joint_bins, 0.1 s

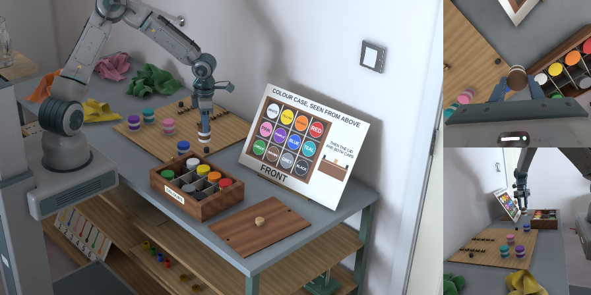R joints -21 39 -55 110 41 53 -21, 505 -163 942, 0 0 -100, -55 -83 0, 43. Torso joints 521. Base. Camera -776 -1735 2108, 56 64 -53, 76 -65 0

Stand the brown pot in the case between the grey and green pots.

131 122 125 139 126 123 119 85 128 128 128 128
